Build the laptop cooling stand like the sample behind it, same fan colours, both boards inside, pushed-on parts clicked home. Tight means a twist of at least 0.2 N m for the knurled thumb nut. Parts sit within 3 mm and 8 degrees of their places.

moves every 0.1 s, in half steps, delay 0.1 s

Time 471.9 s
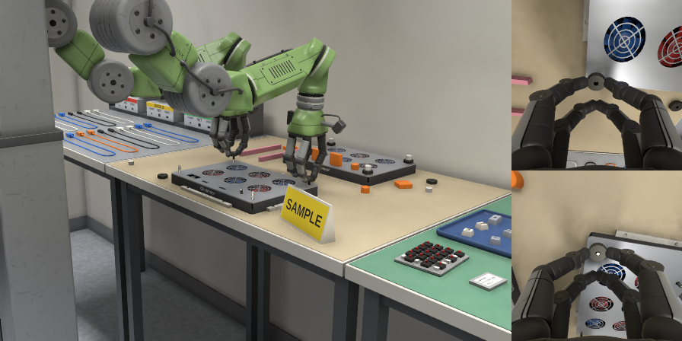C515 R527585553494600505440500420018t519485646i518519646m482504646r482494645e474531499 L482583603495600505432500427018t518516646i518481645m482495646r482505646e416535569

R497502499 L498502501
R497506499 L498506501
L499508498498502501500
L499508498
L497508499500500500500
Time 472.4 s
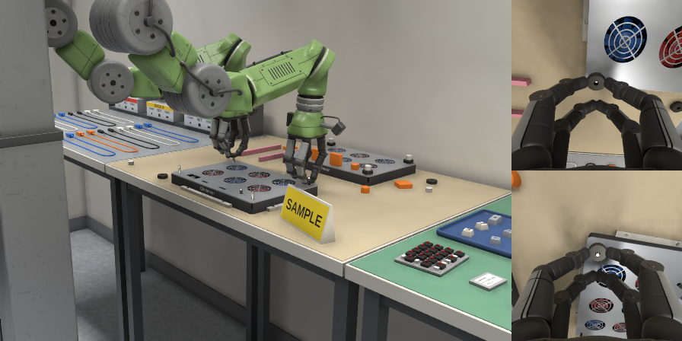C515 R527586553494600505440500420018t519485646i518519646m482504646r482494645e473532499 L482584603495600504431500428018t518516646i518481645m482495646r482505646e416536569

L497506499i499530486
L497504499i499530486
Li499530486
Li499530486
Li499530486
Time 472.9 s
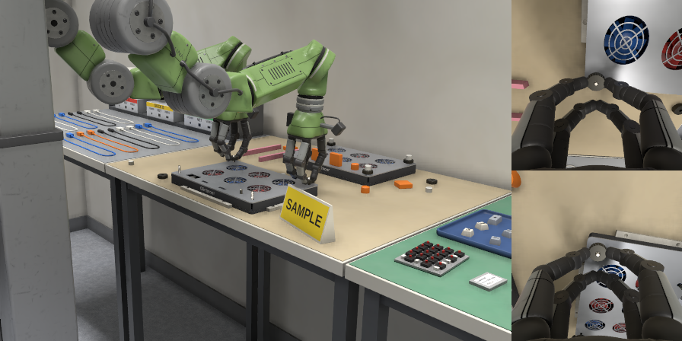C515 R527586553494600505440500420018t519485646i518519646m482504646r482494645e473532499 L482586603495600505431500428018t518516646i518481645m482495646r482505646e415536569

R500498500499506498500t500520490i500470485m500472482r500527483 L498498501500506500500t501480491i499528487m500527483r500471482
R503498503496534495500t500518492i500472488m500474485r500524486 L502500504497534497500t501482492i499526489m500525485r500474484
R507500506493566494500t500517493i500474489m500476486r500522487 L505500507493564494500t500484493i499524490m500523487r500476486
R511500506494592496500t500516494i500476490m500478487r500521488 L509500507494592496500i499522491m500521488r500477487
R515498504497608499500t500515494i500477490m500479488r500520489 L514500507497610499500t500485494i499521492m500520489r500478488
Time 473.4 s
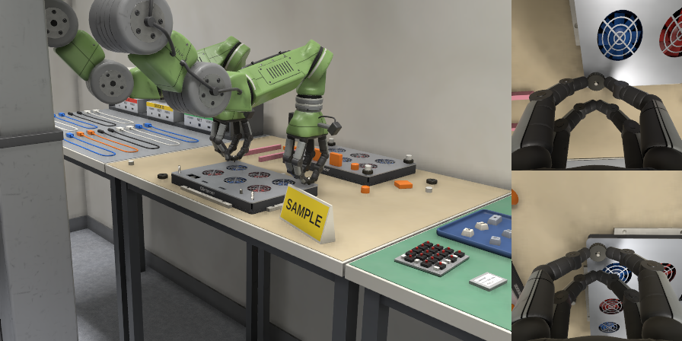C515 R528586554498600502417500444019t518485646i518519646m482504646r482494646e474530500 L483586604498600503412500453019t519516646i518481646m482495646r482505646e415536569

R517498499500616500500t500514494i500477491r500519490 L517500504500616500500t500486494i499520492r500479488
R518498497502618499500i500478491m500480489 L517498499500616500500i499520493m500519490r500479489
R517498493499618498500r500518490 L515496495500618500500i499520492r500480489
R515498489499618498500 L514498492500618500500t500487494i499520492
R512498486500618500500t500513494i500478491 L512498488500618500500t500487495i499520492
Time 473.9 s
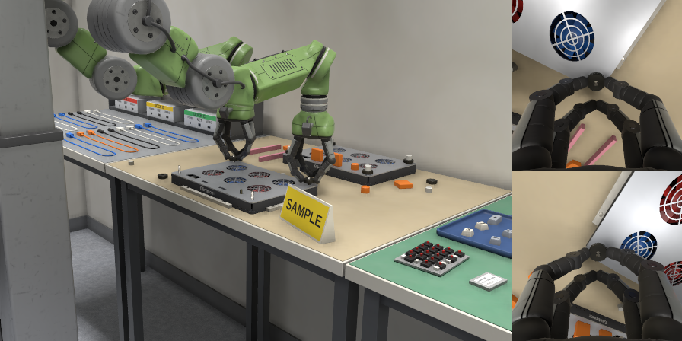C515 R532586554501600502410500544019t518485646i518520646m482504646r482494646e475527500 L487586604501600502416500554019t519516646i518481646m482495646r482505646e417533570

R508498483500618500500t500513495m500481490 L509498485500618500500i499520492m500518490
R505500482500616500500 L506498484500618500500i499520492
R503498481500616500500r500518491 L504498483500616500500i499519493r500480490
R498498479500618500500 L499498483500618500500
R494500481500618500500e495496493 L497498482500618500500
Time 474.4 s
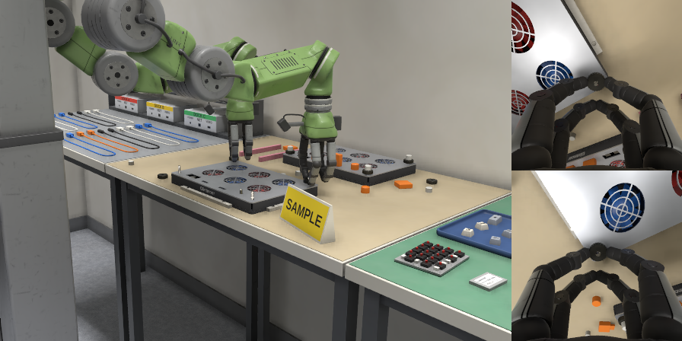C515 R534586550502600500495500600019t518485647i518520646m482504646r482494646e474523499 L490586600502600499506500600019t519516646i518481646m482495646r482505646e418531569

R490500482500618500500 L493498483500618500500
R488498483500618500500 L489498485500618500500
R486498487500616500500 L486498487500618500500
R483498490500616500500i499479492 L483498490500618500500
R481498495500618500500 L482498495500618500500
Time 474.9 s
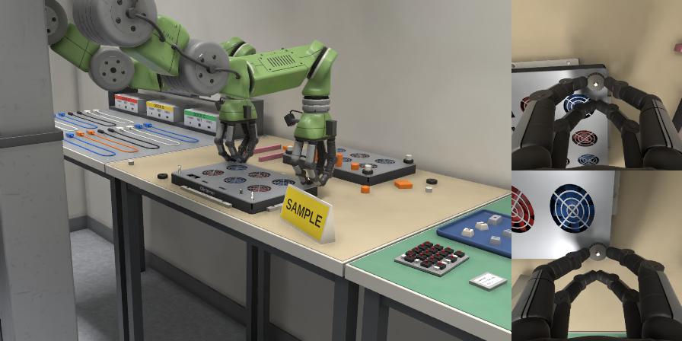C515 R532586546502600498585500553019t518484647i518520646m482504646r482494646e472520497 L487586596500600497590501543019t519516646i518481646m482494646r482505646e415528568

R480500498500618500500 L481498497500618500500
R481500502500618500500 L480498500500618500500
R483498505500618500500 L482498503500618500500
R484498509500618500500 L483498507500618500500
R485500511500616500500i499479492e499500503 L485498511500614500500
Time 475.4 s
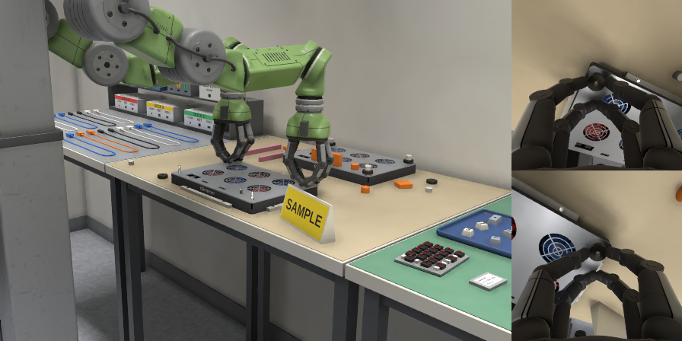C515 R527586547499600498587500451019t518484647i518519646m482504646r482494646e471515497 L483586596498600498581500441019t519516646i518481646m482494646r482505646e413525567

R490500511500604500500i499479492 L488498512500604500500
R493498509500584500500t501513494i499479492 L491498510500586500500
R496498506500550500500i499480492 L496498506500550500500
Ri498480492 L499498503500518500500
Ri498480492
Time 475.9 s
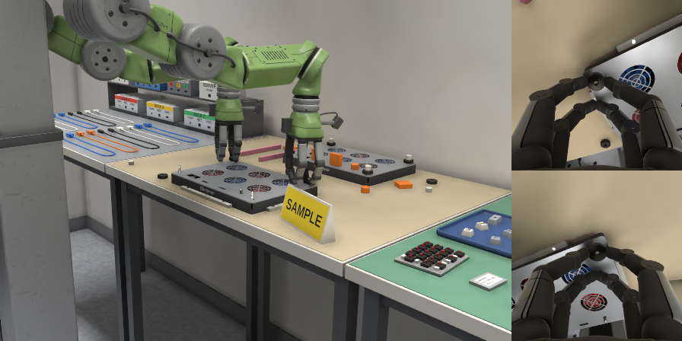C515 R526586549497600499533500406019t519484647i518519646m482504646r482494646e471515497 L481586599497600499522500403019t519516646i518481646m482494646r482505646e412523568

R497498499502500499500i498480492
Ri498480492
Ri498480492
Ri498480492
Ri498480492
Rt500507498i499489497m500490496r500509496 Lt500493498i500510497m500509496r500490496
Rt500499500i500499500m500499500r500501500 Lt500499500i500501500m500501500r500499500
Ri500501500m500501500r500499500 L497498499t500501500i500499500m500499500r500501500
Rt500499500i500501500m500501500r500499500 L497498499t500501500i500498500m500499500r500501500
Rt500498499i500502499m500502499r500498499 Lt500502499m500498499r500502499
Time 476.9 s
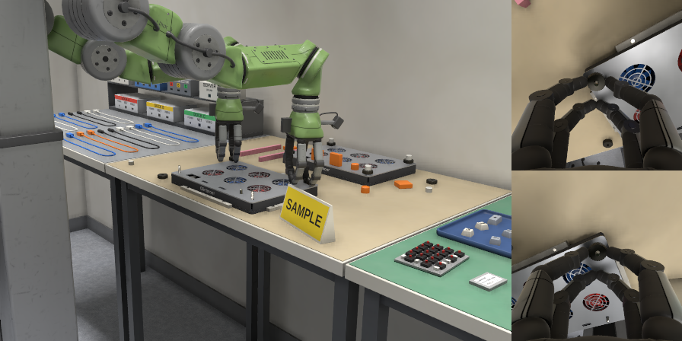C515 R525586549498600500533500406023t519482647i518521647m482506647r482492647e471515497 L481586599497600499522500403024t519519647i518479647m482492647r482507647e412523567

Rt500497499i500502499m500502499r500498499 Lt500502499i500498499m500498499r500502499
Rt500492500i500508500m500512500r500488500 Lt500508500i500493500m500488500r500512500
Rt500495500m500516500r500486500 Lt500506500i500494500m500486500r500516500
Rt500498501i500504501r500488501 Lt500503500i500497500
R499500498t500501500i500499500m500508500 Lt500499500i500501500m500493500
